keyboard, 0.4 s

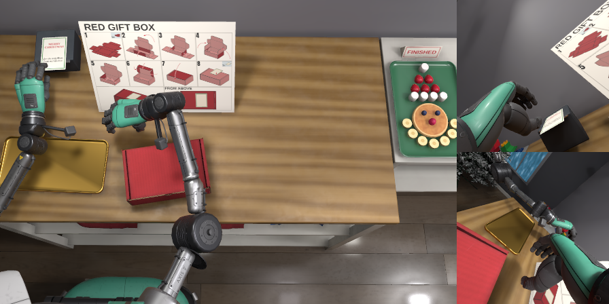R -283 1191 459, -21 97 8, -98 -21 -6, 56, tips 15 11 125, 21 82 126, 4 82 125, -13 83 121, -27 85 109. L -523 1168 622, -5 50 86, 3 87 -50, 26, tips 15 -26 124, 21 -67 125, 4 -67 126, -12 -68 121, -28 -70 109. Base. Camera 2164, 0 95 31, 100 0 0

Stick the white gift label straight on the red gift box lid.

R> x1 L> f47 w18
